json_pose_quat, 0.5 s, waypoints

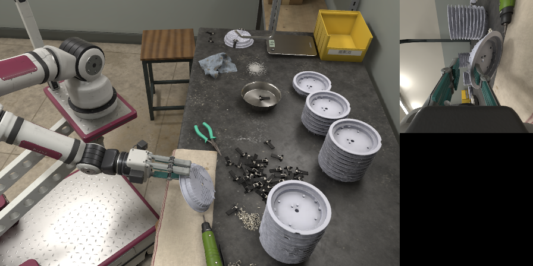R 347 -501 127, 70 -71 -12, -8 8 -99, 30. Camera 27 -955 855, 45 53 -72, 77 -64 0
{"arm": {"position": [0.347, -0.501, 0.127], "rotation": [0.253, -0.284, 0.691, -0.615], "gripper": 0.030}}

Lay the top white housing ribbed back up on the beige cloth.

{"arm": {"position": [0.333, -0.487, 0.102], "rotation": [0.201, -0.322, 0.786, -0.488], "gripper": 0.074}}
